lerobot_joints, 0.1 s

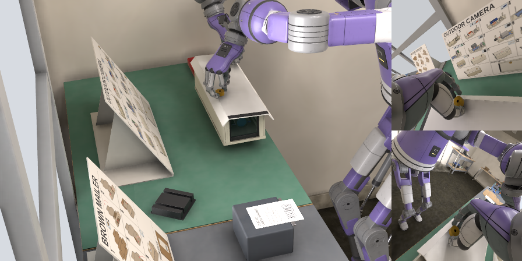R joints 103 59 -81 96 121 -82 -76, 436 -209 124, 0 -1 -100, -34 94 -1, 26, tips 16 26 124, 24 66 126, 6 67 125, -10 43 56. L joints 119 9 -101 93 64 -96 117, 529 -20 125, 0 0 -100, -84 -55 0, 26, tips 15 -25 124, 25 -66 125, 6 -67 125, -10 -43 55. Torso joints 462. Base. Camera 908 1471 959, -17 -83 -53, -97 24 -6
{"right_j1.pos": 103.1, "right_j2.pos": 59.4, "right_j3.pos": -80.6, "right_j4.pos": 96.1, "right_j5.pos": 121.0, "right_j6.pos": -82.3, "right_j7.pos": -75.7, "right_grip.pos": 27, "right_thumb_x.pos": 16.4, "right_thumb_y.pos": 25.6, "right_thumb_z.pos": 124.3, "right_index_x.pos": 24.4, "right_index_y.pos": 65.8, "right_index_z.pos": 125.8, "right_middle_x.pos": 5.7, "right_middle_y.pos": 67.3, "right_middle_z.pos": 125.2, "right_ring_x.pos": -10.1, "right_ring_y.pos": 42.8, "right_ring_z.pos": 55.7, "left_j1.pos": 119.4, "left_j2.pos": 9.0, "left_j3.pos": -101.5, "left_j4.pos": 92.5, "left_j5.pos": 63.6, "left_j6.pos": -96.1, "left_j7.pos": 116.9, "left_grip.pos": 27, "left_thumb_x.pos": 14.9, "left_thumb_y.pos": -25.2, "left_thumb_z.pos": 124.5, "left_index_x.pos": 24.9, "left_index_y.pos": -65.8, "left_index_z.pos": 125.4, "left_middle_x.pos": 6.0, "left_middle_y.pos": -67.0, "left_middle_z.pos": 125.0, "left_ring_x.pos": -9.8, "left_ring_y.pos": -42.9, "left_ring_z.pos": 55.4, "t1.pos": 462.0, "forward.pos": 0.0, "left.pos": 0.0, "turn_left.pos": 0.0}

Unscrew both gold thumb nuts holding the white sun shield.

{"right_j1.pos": 102.1, "right_j2.pos": 68.6, "right_j3.pos": -81.1, "right_j4.pos": 108.0, "right_j5.pos": 113.1, "right_j6.pos": -64.3, "right_j7.pos": -48.5, "right_grip.pos": 30, "right_thumb_x.pos": 16.5, "right_thumb_y.pos": 24.1, "right_thumb_z.pos": 124.3, "right_index_x.pos": 23.8, "right_index_y.pos": 68.8, "right_index_z.pos": 125.9, "right_middle_x.pos": 5.7, "right_middle_y.pos": 68.6, "right_middle_z.pos": 125.1, "right_ring_x.pos": -10.0, "right_ring_y.pos": 41.9, "right_ring_z.pos": 57.7, "left_j1.pos": 120.3, "left_j2.pos": 18.4, "left_j3.pos": -102.9, "left_j4.pos": 102.0, "left_j5.pos": 58.0, "left_j6.pos": -78.7, "left_j7.pos": 94.5, "left_grip.pos": 30, "left_thumb_x.pos": 14.8, "left_thumb_y.pos": -23.9, "left_thumb_z.pos": 123.5, "left_index_x.pos": 24.8, "left_index_y.pos": -68.1, "left_index_z.pos": 125.4, "left_middle_x.pos": 6.0, "left_middle_y.pos": -67.3, "left_middle_z.pos": 125.1, "left_ring_x.pos": -9.8, "left_ring_y.pos": -42.5, "left_ring_z.pos": 55.7, "t1.pos": 463.0, "forward.pos": -0.1, "left.pos": -0.2, "turn_left.pos": 0.0}
